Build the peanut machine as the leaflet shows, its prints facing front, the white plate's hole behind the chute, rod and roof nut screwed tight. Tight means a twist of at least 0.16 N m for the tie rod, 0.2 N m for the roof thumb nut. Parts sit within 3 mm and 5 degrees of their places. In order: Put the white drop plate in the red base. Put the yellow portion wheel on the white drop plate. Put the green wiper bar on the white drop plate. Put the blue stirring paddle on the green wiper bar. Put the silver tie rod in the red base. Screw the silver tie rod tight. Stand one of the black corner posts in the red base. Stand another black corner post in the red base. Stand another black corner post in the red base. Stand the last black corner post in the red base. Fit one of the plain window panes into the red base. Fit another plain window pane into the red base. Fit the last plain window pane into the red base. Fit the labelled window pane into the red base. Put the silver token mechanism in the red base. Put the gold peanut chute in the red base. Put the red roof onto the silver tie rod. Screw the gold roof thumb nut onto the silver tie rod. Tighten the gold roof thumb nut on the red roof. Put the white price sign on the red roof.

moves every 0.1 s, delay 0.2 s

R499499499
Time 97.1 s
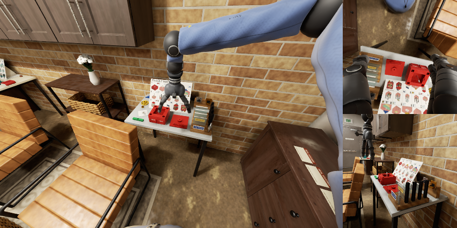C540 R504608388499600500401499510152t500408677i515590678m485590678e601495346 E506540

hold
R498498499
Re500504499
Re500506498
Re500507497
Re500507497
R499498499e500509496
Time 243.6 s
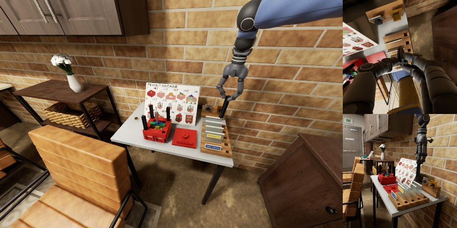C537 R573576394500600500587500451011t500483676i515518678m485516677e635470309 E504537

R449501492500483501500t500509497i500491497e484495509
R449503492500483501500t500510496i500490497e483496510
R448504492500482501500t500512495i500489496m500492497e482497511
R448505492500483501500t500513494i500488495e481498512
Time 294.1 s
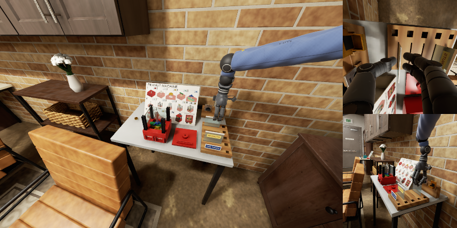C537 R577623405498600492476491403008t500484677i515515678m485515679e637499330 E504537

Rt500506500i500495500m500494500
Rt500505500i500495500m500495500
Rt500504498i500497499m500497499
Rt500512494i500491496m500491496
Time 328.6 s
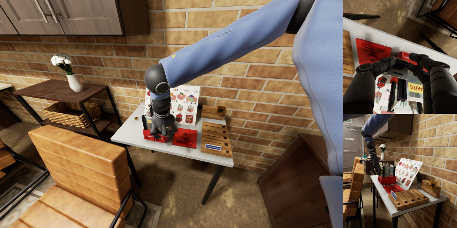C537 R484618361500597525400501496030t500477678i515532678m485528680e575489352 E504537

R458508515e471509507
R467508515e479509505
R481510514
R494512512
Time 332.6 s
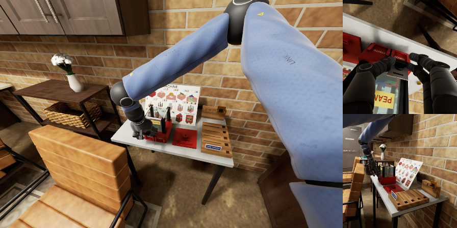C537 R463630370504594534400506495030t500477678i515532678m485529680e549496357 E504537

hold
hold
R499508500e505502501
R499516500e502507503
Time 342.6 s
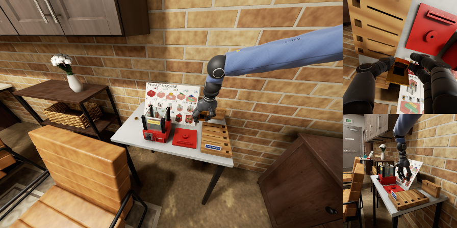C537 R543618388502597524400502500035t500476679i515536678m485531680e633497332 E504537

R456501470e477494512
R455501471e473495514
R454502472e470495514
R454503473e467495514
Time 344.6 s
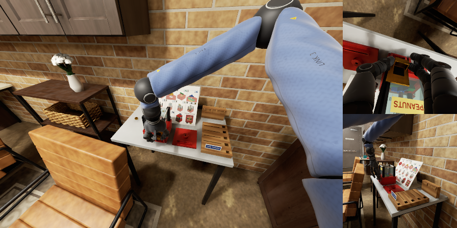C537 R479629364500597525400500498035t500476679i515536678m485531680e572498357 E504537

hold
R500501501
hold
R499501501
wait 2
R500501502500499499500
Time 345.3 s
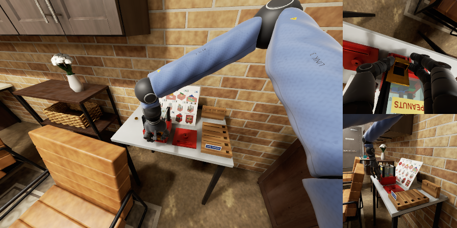C537 R479630364500597525400500498035t500476679i515536678m485531680e572498357 E504537

R500502503
R500503503499499499500
R500503502
R499503502500499499500
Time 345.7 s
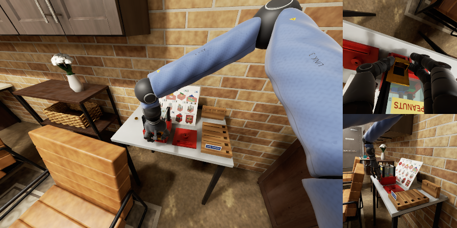C537 R480630365501597525400502497035t500476679i515536678m485531680e572499357 E504537

R499502503500498499500
hold
hold
hold
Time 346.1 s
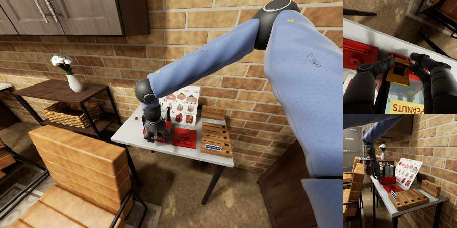C537 R480631366501597524400502495035t500476679i515536678m485531680e572499357 E504537

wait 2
R500502501
R500504501
R500505501
R499505501e507500499
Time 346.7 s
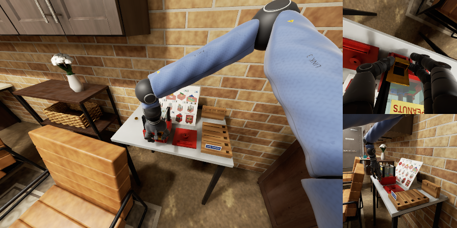C537 R480632366501597524400502495035t500476679i515536678m485531680e572500358 E504537

R499505501e507500499
R499505501501500500500e507502500
Re507501500
hold
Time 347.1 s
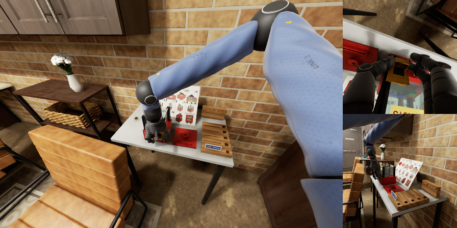C537 R480634366501597525400502495035t500476679i515536678m485531681e571500358 E504537

hold
hold
R499509500
R499516500
R499518500
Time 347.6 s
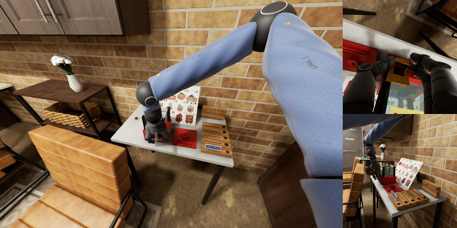C537 R480635366501597525400502495035t500476679i515536678m485531681e571502359 E504537

R499515500
R499511500
R499508500
hold
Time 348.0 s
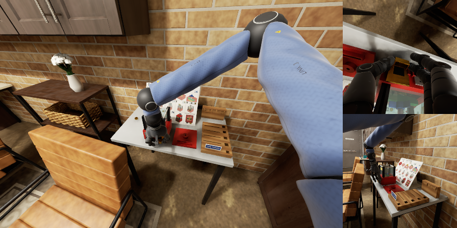C537 R480642366501597525400502495035t500476679i515536678m485531681e569507361 E504537

hold
R499502501t500507498m500490498
Rt500502499m500496499
Rt500499500i500501500m500501500
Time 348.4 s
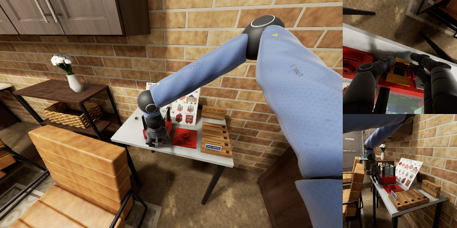C537 R480643366501597525400502495037t500475679i515536678m485533681e569507361 E504537

Rt500498500i500503500m500502500
Rt500497500i500504500m500503500
R499500499t500496500i500505500m500504500
R497492494t500485498i500510500m500509498e505490496
R498483488t500488498i500507500m500507498e506483493
R507478485499501500500t500493498i500502500m500500498e518482491
R519478485497503500500t500500499i500497500m500497499e531483489
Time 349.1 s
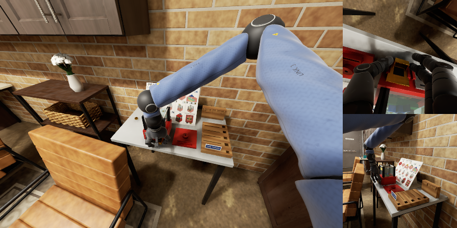C537 R480639363501597525400502495057t500463678i515545678m485540679e569504360 E504537

R532483490496504500500i500494500m500496500e546488488
R542487496495504500500i500493500e557493486
R546492504494505500500i500493500e563497484
R545496512493506500500m500499500e562504484
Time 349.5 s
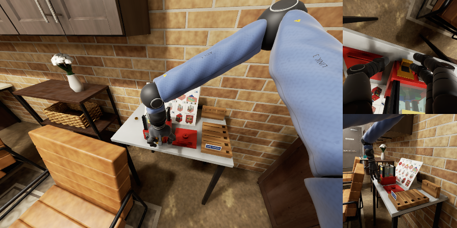C537 R491632358501598522400502499054t500462677i515542678m485537678e585498355 E504537

R542499521493507500500e558508484
R538501528493507501500e551509484
R531502533493506501500e541510487
R524501535494506501500e530510491
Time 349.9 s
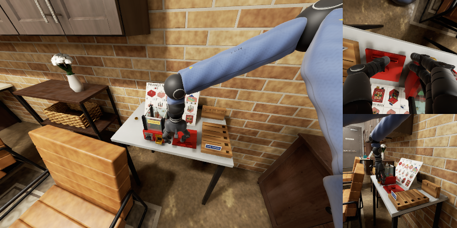C537 R512630366501599511400500509051t500462677i515536678m485536678e606500349 E504537

R518501533495506500500e521508494
R513500528496505500500e516507495
R509500521497503501500e513505495
R506499515498502500500
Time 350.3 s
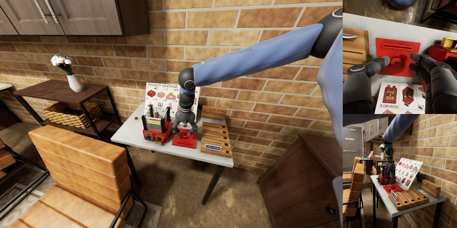C537 R520630378500600503401500517051t500462677i515536678m485536678e613504347 E504537

R503499508499502500500
R500500503500501500500
hold
hold
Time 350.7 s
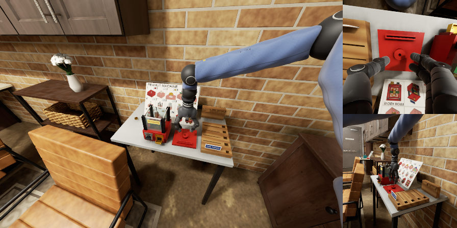C537 R523630384500600500402500520051t500462677i515536678m485536678e614504347 E504537

hold
hold
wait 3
R499510499
R500520499501500500500
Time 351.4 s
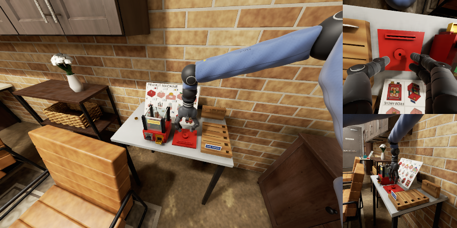C537 R522630384500600500402500520051t500462677i515536678m485536678e614504347 E504537

R500523500
R500521500
R499519500
R499516500
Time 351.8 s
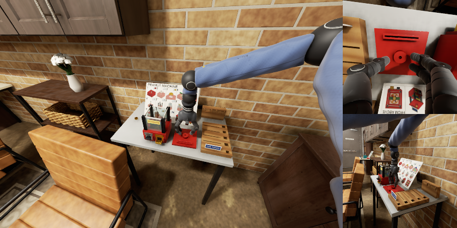C537 R523639383500600501402500520051t500462677i515536678m485536678e614510349 E504537

R499512499e506505499
R499508500
hold
hold
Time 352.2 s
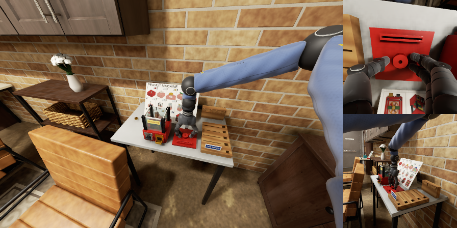C537 R523644383499600501402499520051t500462677i515535678m485535678e614513351 E504537

R500502500t500505500i500496500m500496500
R500500500t500513500i500488500m500488500
Ri500488500m500488500
Rt500513500i500488500m500487500
Rt500504498i500498499m500497499
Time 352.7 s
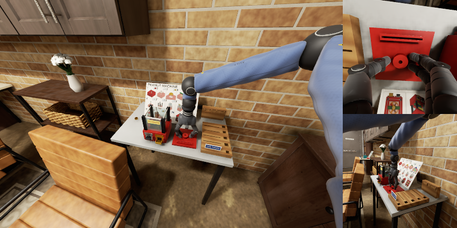C537 R523644383500600501402499520036t500470677i515529678m485529678e614513351 E504537

Rt500514494i500492496m500490496
Rt500523489i500485493m500483492
Rt500525489i500483494m500481493
Rt500521493i500486496m500483495
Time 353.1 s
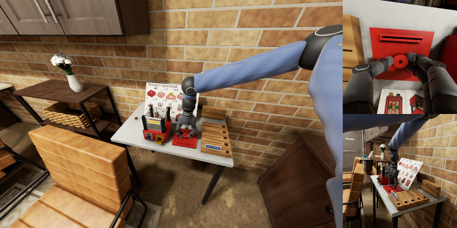C537 R523644383500600501402499520030t500473676i515525677m485526678e614513351 E504537

R498497501t500518494i500488497m500485496
R499489501500499500500
R500479502500497500500t500519493i500486496m500483495
R501475504500491500500t500521492i500484495m500481494
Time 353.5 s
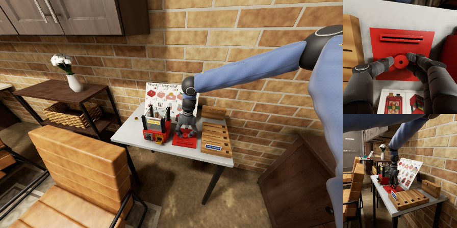C537 R523641383499600501402499519029t500474676i515525678m485527678e614512350 E504537

R502475506500485500500t500524491i500482494m500479493
R503476507500482499500t500525490i500481493m500478492e507480488
R504477508499482499500e506481489
R503477508499482500500e507484489
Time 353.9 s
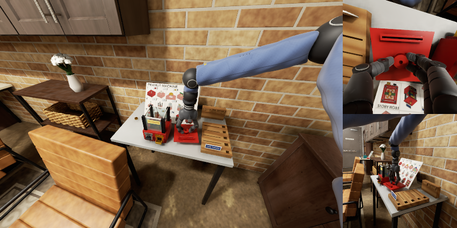C537 R524632386499600501400499499029t500474676i515525678m485527678e615504347 E504537

R503478509500482500500e508485489
R502478508500481500500e506485489
R502478508500481500500e505485489
R501478508500482500500e504485489
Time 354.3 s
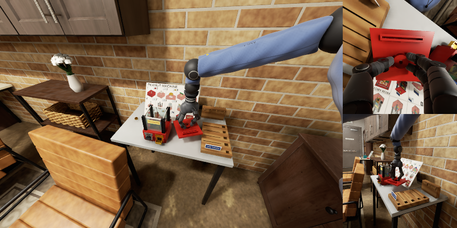C537 R526622389499600500404499471029t500474676i515525678m485527678e615497343 E504537

R500479508500482500500e503486490
R500480509500482499500e502486491
R500480509500482499500e502487492
R499481509500482500500e501487492
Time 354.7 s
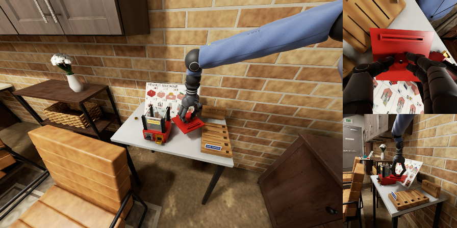C537 R527612393500600500418500442029t500474676i515525678m485527678e613490341 E504537

R498481508500482500500e500487491
R497482509500482499500e499488492
R496482509500482499500e498488493
R495484509500482500500e498488494
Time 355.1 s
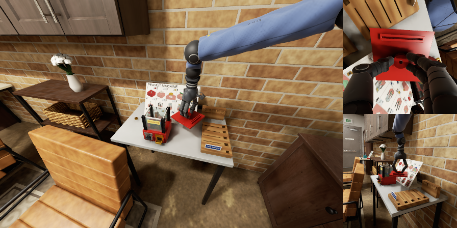C537 R526604397500600500438500422029t500474676i515525678m485527678e610484338 E504537

R495485509500482500500e498488493
R494485509500482500500e496489494
R493486509500482500500e495490495
R492486510500482500500
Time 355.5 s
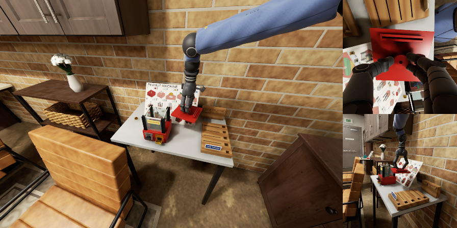C537 R524599401500600500459500409029t500474676i515525678m485527678e605479337 E504537

R491487509500482499500
R490488510500481499500
R490490510500481500500
R489490510501482500500
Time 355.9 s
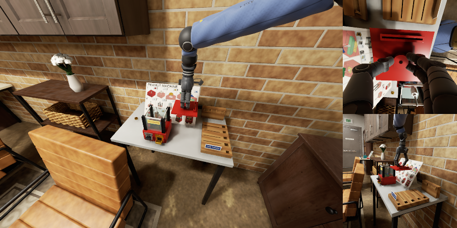C537 R521594405500600500486500401029t500474676i515525678m485527678e599475337 E504537

R488491510501482500500e491491496
R486491510500482500500e488491497
R486492510500482500500e489493498
R486493510500482500500e489494499
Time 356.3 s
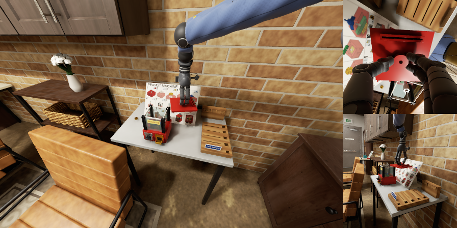C537 R515589410500600500518500402029t500474676i515525678m485527678e591471337 E504537

R485494510501482500500e488494499
R484494511501482500500e487494499
R484494511500482500500e486495499
R482495511500482500500e486496500
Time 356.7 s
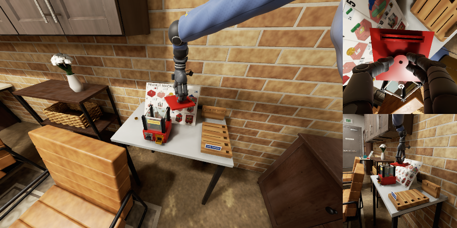C537 R510588414500600500542500409029t500474676i515525678m485527678e582469337 E504537

R482496510501482500500e486496500
R482496511501482500500e485496500
R481496511500482500500e485496499
R480497510500481500500e487500502
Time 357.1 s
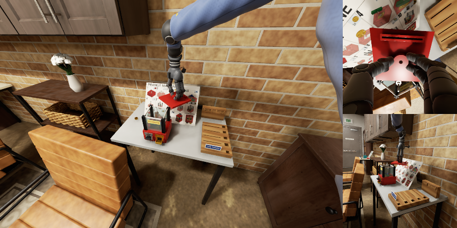C537 R503586418500600501565500424029t500474676i515525678m485527678e572467338 E504537

R480498511501481500500e492507506
R481498511501482500500e492506505
R480497511500482500500e486501502
R479496511500482500500e483498500
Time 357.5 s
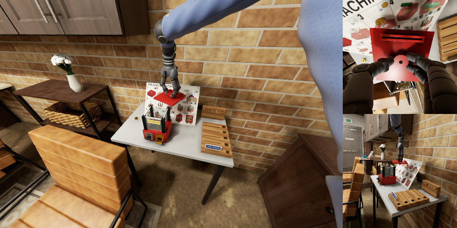C537 R493585423500600501586500449029t500474676i515525678m485527678e563469340 E504537

R479497510501482500500
R482497509501484500500e490503502
R485497507500487500500e496507505
R491499505500492501500
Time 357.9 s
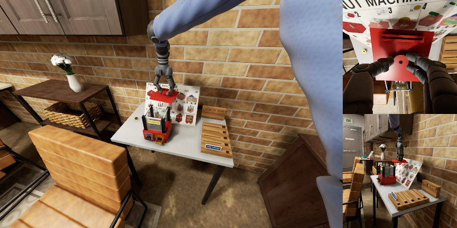C537 R486584427500600501596500471029t500474676i515525678m485527678e553470341 E504537

R496500502
hold
hold
hold
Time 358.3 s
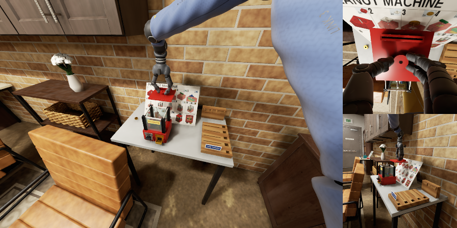C537 R484584428499600501597501478029t500474676i515525678m485527678e552472342 E504537

R496499489500500499500
R493499478
R491498469
R490498465
R490499463500500499500
